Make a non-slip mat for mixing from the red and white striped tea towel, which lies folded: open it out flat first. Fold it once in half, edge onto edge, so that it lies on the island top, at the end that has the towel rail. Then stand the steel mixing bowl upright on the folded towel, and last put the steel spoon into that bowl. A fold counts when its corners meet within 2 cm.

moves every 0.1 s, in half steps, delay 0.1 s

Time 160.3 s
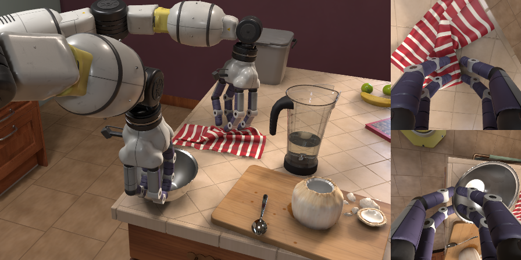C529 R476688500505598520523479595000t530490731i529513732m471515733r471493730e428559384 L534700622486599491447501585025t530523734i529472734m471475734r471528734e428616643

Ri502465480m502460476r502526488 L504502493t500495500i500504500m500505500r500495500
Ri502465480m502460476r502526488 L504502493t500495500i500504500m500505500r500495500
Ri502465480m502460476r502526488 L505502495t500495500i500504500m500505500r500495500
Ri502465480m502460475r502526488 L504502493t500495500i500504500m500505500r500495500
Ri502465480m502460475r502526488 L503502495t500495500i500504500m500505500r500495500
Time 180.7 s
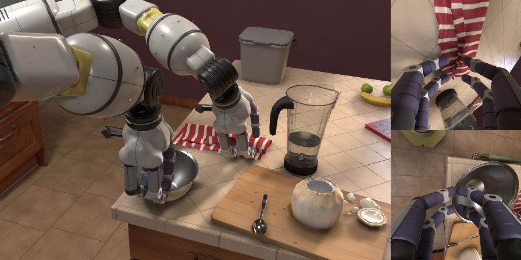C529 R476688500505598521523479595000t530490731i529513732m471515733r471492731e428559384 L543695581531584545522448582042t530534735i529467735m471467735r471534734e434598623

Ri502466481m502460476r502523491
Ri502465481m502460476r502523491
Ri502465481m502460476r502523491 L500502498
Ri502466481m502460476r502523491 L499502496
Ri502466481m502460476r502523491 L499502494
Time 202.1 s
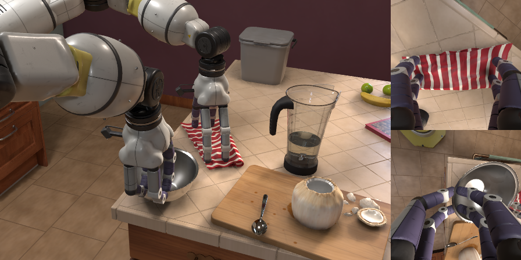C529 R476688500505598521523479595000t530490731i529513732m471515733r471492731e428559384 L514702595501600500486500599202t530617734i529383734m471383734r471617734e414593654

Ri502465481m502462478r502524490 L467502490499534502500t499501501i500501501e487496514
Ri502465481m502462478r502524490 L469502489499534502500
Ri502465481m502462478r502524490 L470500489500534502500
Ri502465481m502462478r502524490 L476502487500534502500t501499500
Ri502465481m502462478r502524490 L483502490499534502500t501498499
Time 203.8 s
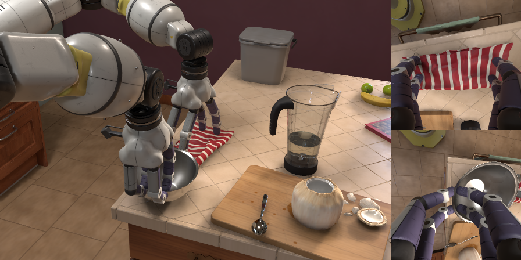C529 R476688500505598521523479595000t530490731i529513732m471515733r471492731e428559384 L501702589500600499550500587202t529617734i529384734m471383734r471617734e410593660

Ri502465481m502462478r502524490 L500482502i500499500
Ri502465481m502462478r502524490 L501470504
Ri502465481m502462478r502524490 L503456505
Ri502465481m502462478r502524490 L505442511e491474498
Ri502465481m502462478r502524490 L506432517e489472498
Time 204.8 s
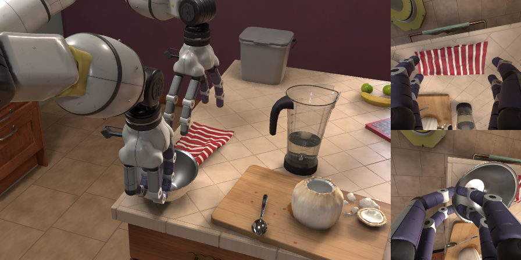C529 R476688500505598521523479595000t530490731i529513732m471515733r471492731e428559384 L503677594501600499550501587202t529617734i529383734m471383734r471617734e405584661

Ri502465481m502462478r502524490
Ri502465480m502462478r502524489
Ri502465480m502462478r502524489
Ri502465481m502462478r502524489
Ri502465481m502462478r502524490
Ri502465481m502462478r502524490
Ri502465480m502462478r502524489
Ri502465480m501462478r502524489
Ri502465480m501462478r502524489
Ri502465480m501462478r502524489
Ri502465480m501462478r502524489
Ri501465480m501462478r502524489
R500500500i501465480m501462478r502524489 L502498508500502500500t500490500i500511500m500510500r500490500
R500494500i501465480m501462478r502524489 L506494523500506500500t500487500i500513500m500512500r500487500
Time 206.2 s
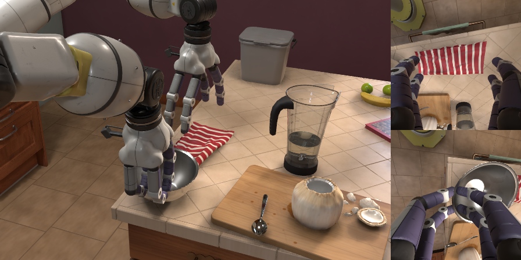C529 R476688500505598521523479595000t530490731i529513732m471515733r471492731e428559384 L503676595500600500550500587202t529616734i529383734m471384734r471617734e405584661

R500482502i501465480m501462478r502524489 L509488545500512500500t500489500i500512500m500511500r500488500
R500466502i501465480m501462478r502524489 L514480573500520500500t500493500i500512500m500511500r500489500
R502456508i501465480m501462478r502524489 L518474590500526500500t500495500i500512500m500512500r500488500
R506456523i501465480m501462478r502524489 L518472601500528500500t500495500i500512500m500511500r500488500e481506523
R512464542i501465480m501462478r502524489 L521472602500530500500t500493500i500512500m500511500r500488500e484504518
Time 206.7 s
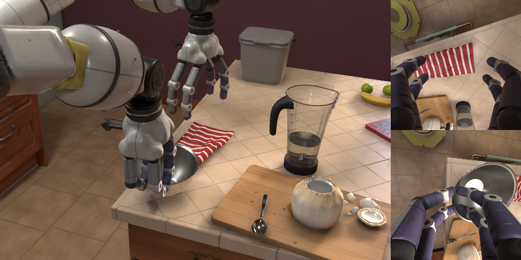C529 R476682501505598520523479595000t530490731i529513732m471515733r471492731e426557384 L506671609500600499562501578171t529601735i529404735m471402735r471597735e402586665

R521470563i501465480m501462478r502524489 L521472604502530500500t500492500i500512500m500512500r500488500e487504514
R524480581i501465480m501462478r502524489 L519474604504528499500t500492500i500512500m500511500r500488500
R528492590i501465480m501462478r502524489 L518472601504526499500t500491500i500512500m500512500r500488500
R529498594i501465480m501462478r502525489 L517474588504524499500t500491500i500512500m500512500r500488500
R531502591503500497500i501465480m501462478r502525489 L514482565504518499500t500491500i500512500m500512500r500488500
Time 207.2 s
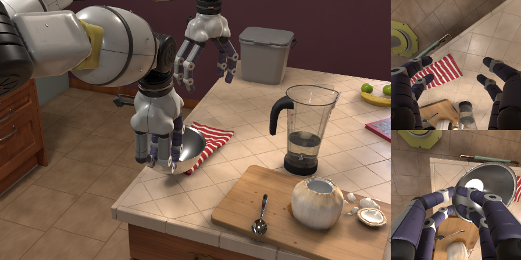C529 R482675519504598519523481595000t530490731i529513732m471515733r471492731e429559401 L511664637499600498582502557141t529589735i529422734m471420735r471579735e398589669

R531504593i501465480m501462478r502525489 L509488539506510499500t500490500i500512500m500512500r500488500
R529504594i501465480m501462478r501525488 L504496517t500490500i500512500m500512500r500488500
R529504592i501465480m501462478r501525488 Lt500489500i500512500m500512500r500488500
R529508586i501465480m501462478r501525488 L500502498t500490500i500512500m500512500r500488500
R527516578i501465480m501462478r501525488 Lt500489500i500512498m500512500r500488499
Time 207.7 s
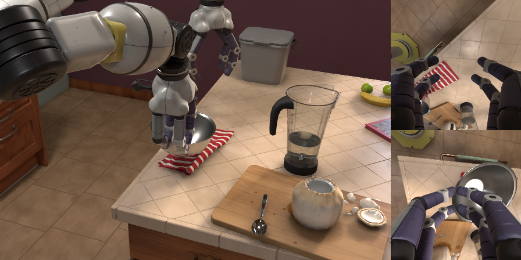C529 R490676544503598519523481595000t530490731i529513732m471515733r471492731e433570426 L513661647499600499587501549107t529573735i529440734m471438735r471560735e399589669

R521528563i501465480m501462478r501525488 Lt500488500i500512491m500512494r500488492
R517534545i501465480m501462478r501525488 Lt500488500i500511485m500512487r500488485
R513534530i501465480m501462478r501525488 Lt500488500i500513479m500512479r500487478
R508530517i501465480m501462478r501525488 Lt500488494i500511485m500511482r500489484
R506522507i501465480m501462478r501525488 Lt500488486i500510492m500511489r500490491
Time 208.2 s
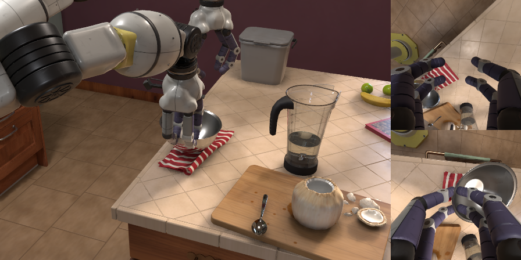C529 R495684560503598519523481595000t530490731i529513732m471515733r471492731e433582444 L513661647499600500587501549063t529552734i529463715m471461717r471537715e399589669

R502516501i501465480m501462478r501525488 Lt500489482i500509498m500510496r500491498
R500512498i501465481m501462479r501525489 Lt500489482i500506499m500506499r500494499
R500508498i501465480m501462478r501525488 Lt500490489m500505500r500496500
Ri501465480m501462478r501525488 Lt500492495i500501500
R500502500i501465480m501462478r501525488 Lt500492499
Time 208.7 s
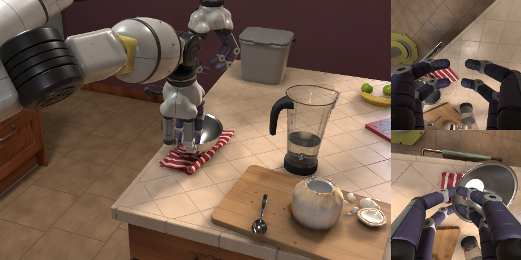C529 R495687561505598520523479595000t530490731i529513732m471515733r471492731e434582443 L513661647499600500587501550035t529534711i529473710m471472710r471527710e399589669

Ri501465481m501462479r501525489 Lt500499499i500506498m500505498r500495498
Ri501465481m501463479r501525489 Lt500498500i500501500m500500499r500500501
R500502500t499514493i501478490m501476489r501515494 Lt500497499i500504498m500504498r500496498
Rt500502499i500496498m500496498r500503499 Lt500497501i500497501m500498501r500502501
Rt500498500i500502500m500502500r500499500
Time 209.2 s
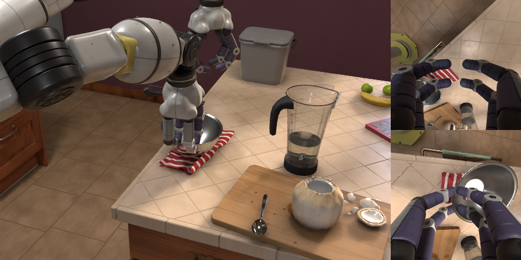C529 R495687561505598521523479595000t530490731i529513732m471515733r471492731e434582443 L513661647499600500587501550026t529527710i529476710m471476709r471524710e398589669

Rt500496500i500504500m500503500r500496500
Rt500492500i500508500m500507500r500487501
Rt500481502i500518501m500517501r500475502
Rt500482502i500515501m500515501r500472503
Rt500489502i500510501m500509501r500483502
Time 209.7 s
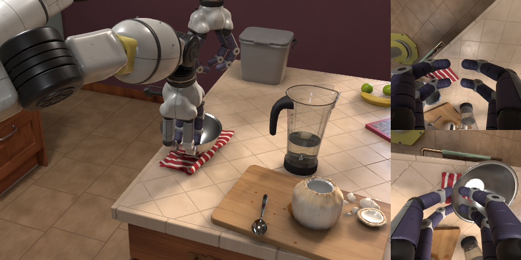C529 R495688561505598521523479595028t530474733i529527733m471528734r471474733e434582443 L513661647499600500587501550027t529526711i529474710m471474710r471526711e398589669

Ri500503501r500497501
Rr500503501
hold
hold
Rr500501500
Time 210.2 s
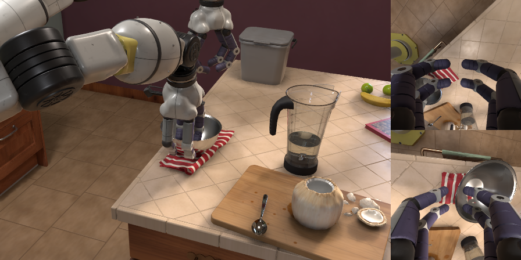C529 R495688561505598521523479595040t530467734i529533734m471533734r471466735e434582443 L513661647499600500587501550027t529526711i529474710m471474710r471526711e399589669

R500498500
hold
R500498500
R500496500
R500492500
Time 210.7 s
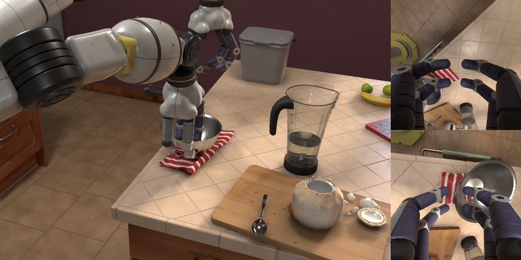C529 R495687561505598521523479595040t530467734i529533734m471533734r471467735e434582443 L513661647499600500587501550027t529526711i529474710m471474710r471526711e399589669

R500486498
R499480496
R499472494
R498462492
R497452488 L501500494500502500500
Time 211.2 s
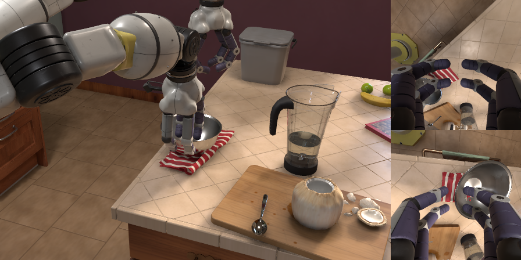C529 R495683560505598521523479595040t530467734i529533734m471533734r471467735e433580442 L513661647499600500587501550027t529526711i529474710m471474710r471526711e399589669

R495440481 L502498475
R490434467 L502498450500502500500
R479444447499500502500 L503498421500504500500e514484480
R471460431497500503500 L504500400500504500500e522482472
R461474415 L506498389500504500500e525484467
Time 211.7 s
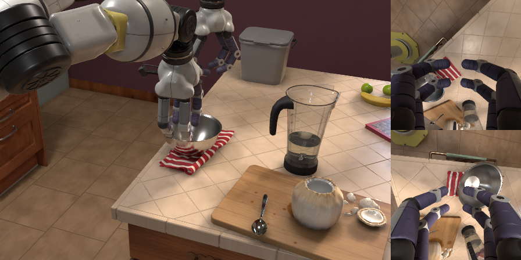C529 R492668553506598520523479595040t530467734i529533734m471533734r471467735e431569433 L514661637500600499588501548027t529526711i529474710m471474710r471526711e400587667

R454482406495498503500 L506500389500504500500e530486462
R454486404 L507498393498504500500
R454486406495500505500 L507498393498506500500
R454488404493500506500 L506500391
R454486404493500506500 L506500389498504500500
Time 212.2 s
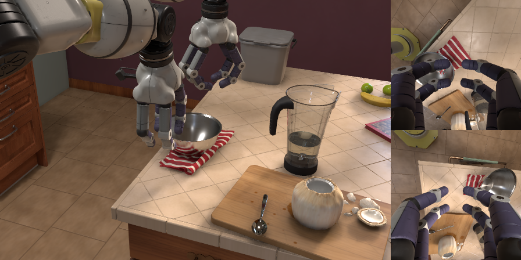C529 R480662528506598518523481595040t530467734i529533734m471533734r471467735e426555408 L515661607500600501590500544027t529526711i529474710m471474710r471526711e409583656

R456486406493500506500 L505498394498506500500e533486449
R456486404493500506500 L505500394e532486445
R454488406493500506500 L507498393498504500500e530490445
R452488405493500506500 L508504391e535496440
R454486404493498506500 L513506392498504499500e538498435
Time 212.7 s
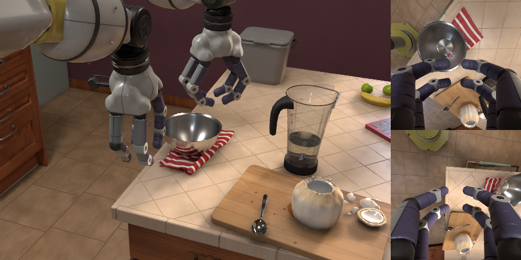C529 R468658502505599515523484596040t530467734i529533734m471533734r471467735e417546385 L517661577499600501591500541027t529526711i529474710m471474710r471526711e418580641

R456488404493498506500 L513512394e535502434
R460490403493500504500 L515516393498504500500e536506429
R463492400491500504500 L517518393e535508426
R469496398491500506500 L518518395498502499500e531508426
R473500397491500506500 L518520397
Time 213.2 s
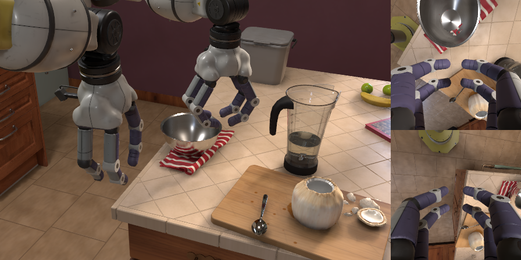C529 R456655475504599511523488597040t530467734i529533734m471533734r471467735e406541362 L521664548499600500592501538027t529526711i529474710m471474710r471526711e429581620

R475502397491500504500e461502433 L521522402500502498500
R475502397491500504500e460502436 L531530416
R475500397491500504500 L549546439500502498500
R477502397491500504500 L565562462
R477502398491500504500 L570570477
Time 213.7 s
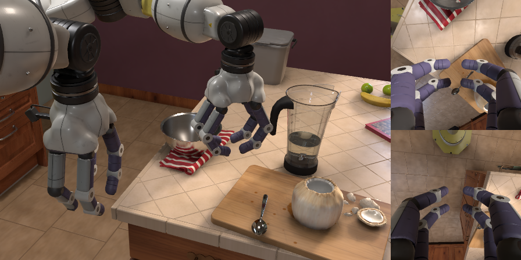C529 R448655447502600506523494597040t530467734i529533734m471533734r471467735e394543340 L529671523498600500593502537027t529526711i529474710m471474710r471526711e438587596

R478502411491502504500 L568570485
R481500432 L560568494
R490502457492500502500 L548562501501500494500
R498500482 L534546504
L522526505
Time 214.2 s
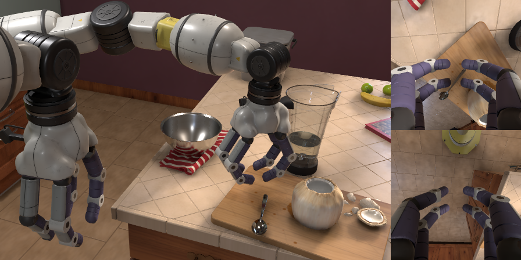C529 R443655426501600502523498597040t530467734i529533734m471533734r471467735e384548324 L545691519497600499593503536027t529526711i529474710m471474710r471526711e444607576

hold
hold
L500500502
hold
hold
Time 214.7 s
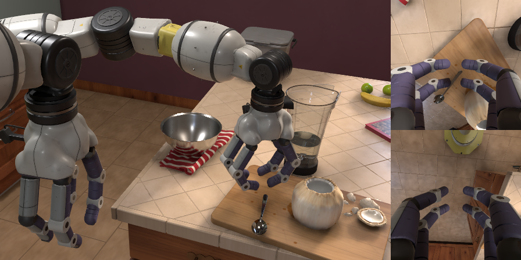C529 R442655426500600500523500597040t530467734i529533734m471533734r471467735e384548325 L547693519499600500593501536027t529526711i529474710m471474710r471526711e444607576

hold
L500500502
hold
hold
hold
L504506501
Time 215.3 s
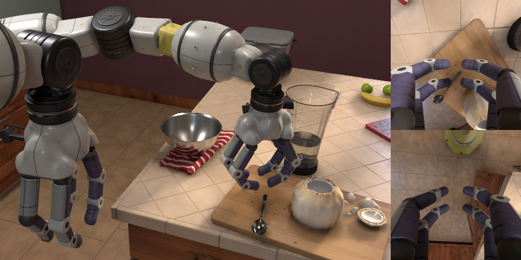C529 R443655426500600500523500597040t530467734i529533734m471533734r471467735e384548325 L547693520500600500593501536027t529526711i529474710m471474710r471526711e444607576

L507514502
L511526502
L513532503
L508532500
L504526501
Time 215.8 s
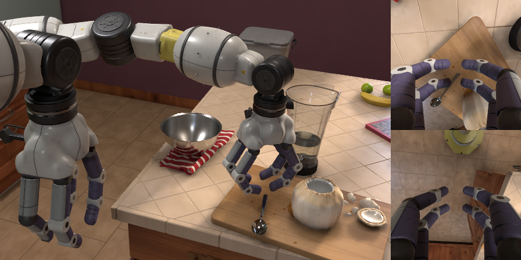C529 R443655426500600500523500597040t530467734i529533734m471533734r471467735e384548325 L550698520499600499593501536027t529526711i529474710m471474710r471526711e445611573

R500500500 L502518500
L500514500
L500512500
L500508500
L500504500
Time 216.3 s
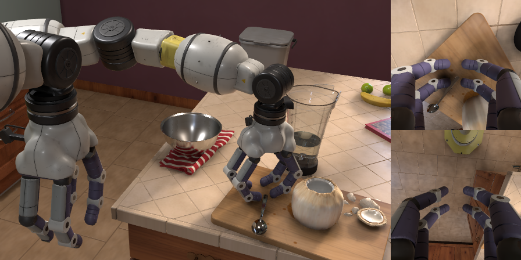C529 R443655426500600500523500597040t530467734i529533734m471533734r471467735e384548325 L550703520499600500593501536026t529526710i529474710m471474710r471526710e445614573

Lt500501500r500501500
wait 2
Lt500495500i500505500m500505500r500496500
hold
Lr500496500
Lt500497500i500504500m500505500r500496500
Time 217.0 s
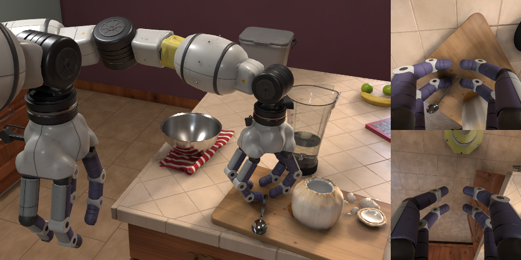C529 R443655426500600500523500597040t530467734i529533734m471533734r471467735e384548325 L550703520500600500593500537017t529521710i529478710m471479710r471522710e445614573

Li500504501r500496501
Lt500497501i500504501m500504501r500496501
Lt500497500i500505500m500504500r500496500
Lt500496500i500505500m500505500r500495500
Lt500496500i500505500m500505500r500495500
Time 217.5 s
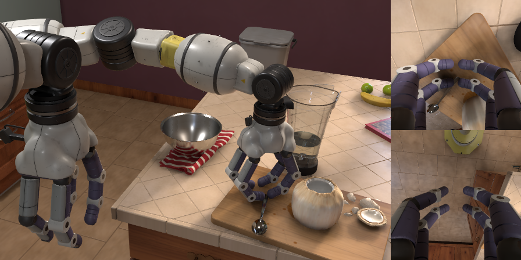C529 R443655426500600500523500597040t530467734i529533734m471533734r471467735e384548325 L550703520500600500593500537007t529517710i529484710m471484711r471517710e445614573

Lt500496500i500505500m500501500r500495500
Lt500496500i500505500m500499500r500500499
Lt500496500i500504500r500501499
Lt500496500r500502500
Lt500500499i500503498m500503498r500496499
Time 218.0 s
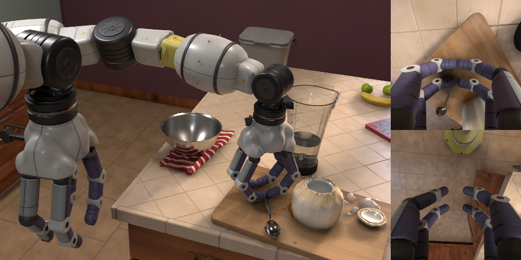C529 R443655426500600500523500597040t530467734i529533734m471533734r471467735e384548325 L550703520500600500593500537000t529511711i529489711m471484711r471516710e445614573

Lt500499498i500504497m500505497r500494498
Li500505497m500506497r500494498
Li500504498m500505498
hold
hold
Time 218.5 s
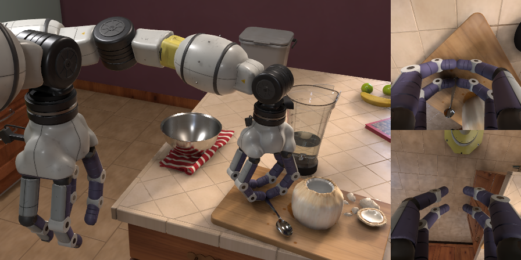C529 R443655426500600500523500597040t530467734i529533734m471533734r471467735e384548325 L550704520500600500593500537000t529512710i529490710m471486710r471514710e445614573

L500500500
L498496500
L498492499
L496484499
L490476500
L484470500
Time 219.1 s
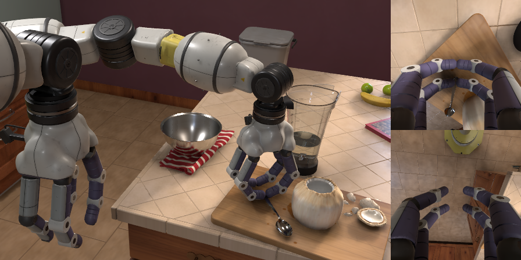C529 R443655426500600500523500597040t530467734i529533734m471533734r471467735e384548325 L550702520500600500593500537000t529512710i529490710m471486710r471514710e445612574

L475462500
L469454499
L467452500t500499500i500502499m500503499r500498499
L469454499
L477464499
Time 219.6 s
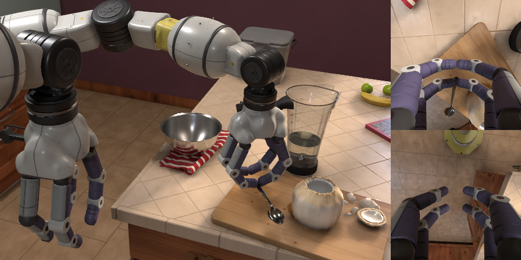C529 R443655426500600500523500597040t530467734i529533734m471533734r471467735e384548325 L543691520501600500593499537000t529512710i529490710m471486710r471514710e443602584

L485478499i500502499
L492490500t500499500
hold
hold
Lt500500499
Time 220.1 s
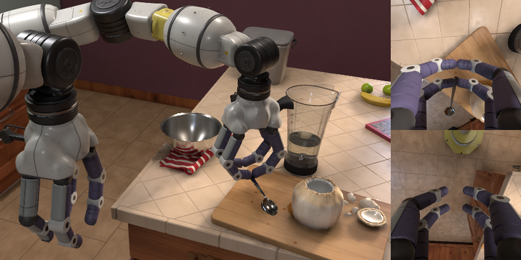C529 R443655426500600500523500597040t530467734i529533734m471533734r471467735e384548325 L539686520500600500593500536000t529512710i529490710m471486710r471514710e442598587

L498498500
L489488505
L478474512502500501500e491470515
L460452522507500502500t500499500
L445436528509500504500
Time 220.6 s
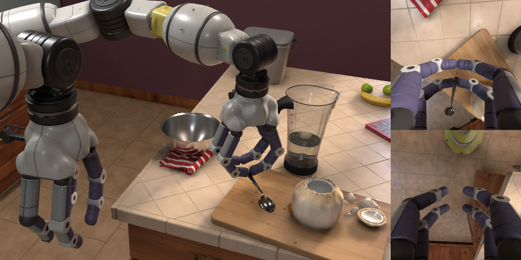C529 R443655426500600500523500597040t530467734i529533734m471533734r471467735e384548325 L537683521499600501593500537000t529513710i529490710m471486710r471514710e441596589

L439430536512502505500t500498500
L441434545512502507500
L455450560513504509500
L464464579517508510500
L471476593519510510500
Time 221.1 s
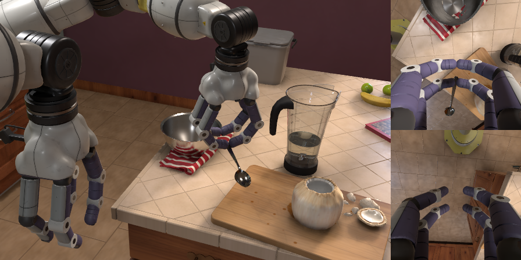C529 R443655426500600500523500597040t530467734i529533734m471533734r471467735e384548325 L522667533498599511594498535000t529512710i529490710m471486710r471514710e434581600

L477480598518512508500t500499499
L479484600520512507500
L481484597520512507500e483478525
L478484596521512509500
L479480600522512507500
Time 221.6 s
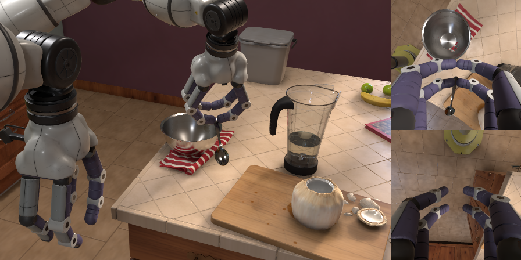C529 R443655426500600500523500597040t530467734i529533734m471533734r471467735e384548325 L515661560495596528597498524000t529512710i529490710m471486710r471514710e429575612

L479482600522512505500
L479484598520512505500
L477484600520512507500
L479488598520510507500i500501499
L479496598518508506500e473486540
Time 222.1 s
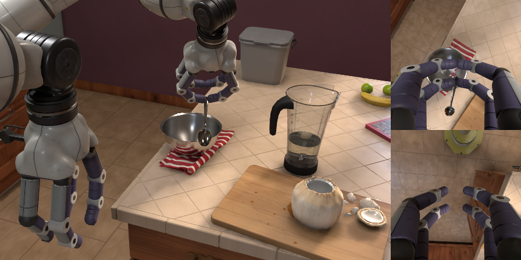C529 R443655426500600500523499597040t530467734i529533734m471533734r471467735e384548325 L509656587496589545599499511000t529512710i529490710m471486710r471514710e422570624

L480512595513506503500
L482528593
L482546585
L488556559500500502500i500502499
L494558532
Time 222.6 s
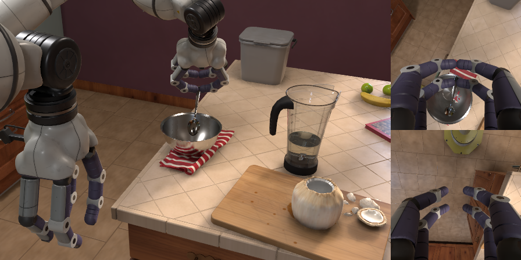C529 R443655426501600501523499597040t530467734i529533734m471533734r471467735e384548325 L504661613497584553600500506000t529512710i529490710m471486710r471514710e414571639

L497556511502500501500
L499552502e510516498
L500544500
L500530500
L500518500
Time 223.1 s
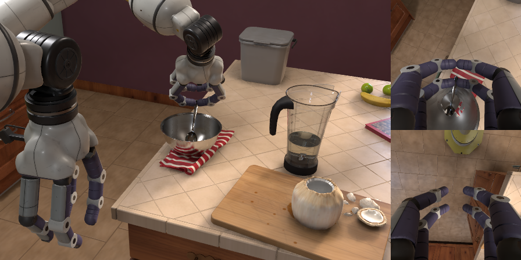C529 R443655426500600500523500597040t530467734i529533734m471533734r471467735e384548325 L503676618496584555600501506000t529512710i529490710m471486710r471514710e416576642

L500510500
L500506498i500503499
hold
L500500500
hold
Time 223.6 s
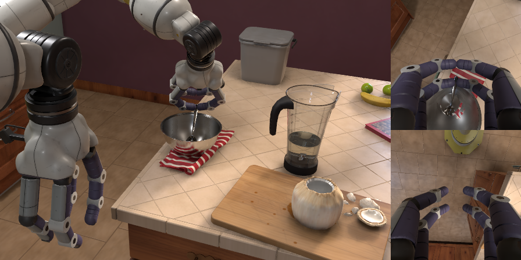C529 R443655426500600500523500597040t530467734i529533734m471533734r471467735e384548325 L503679617496584554600500506000t529512710i529490710m471486710r471514710e416578642

Li500501499
Lt500503500i500497500m500499499r500501499
Lt500509501i500490501m500494500r500507500
Lt500512502i500487501m500490500r500510501
Lt500509501i500488501r500509501
Lt500504500
Li500497500m500498500
